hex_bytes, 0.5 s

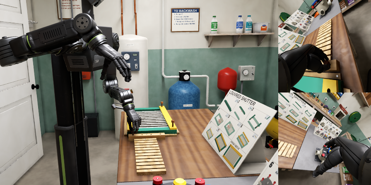R -84 126 818, 0 100 0, 95 0 -33, 81, tips 13 -10 103, 18 89 104, 3 90 105, -11 90 102, -24 88 86. L -44 487 1235, 0 100 0, -55 0 84, 11, tips 13 -28 105, 20 -51 105, 5 -52 105, -8 -34 53, -18 -33 48. Base. Camera 539, 0 21 98, 100 2 0

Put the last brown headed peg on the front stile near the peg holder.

8008008008008008000008008008008008008008008008008008008008008008007DA855546800800800FFF8008008008008008008008008008028017DC8047FF7D6800800800
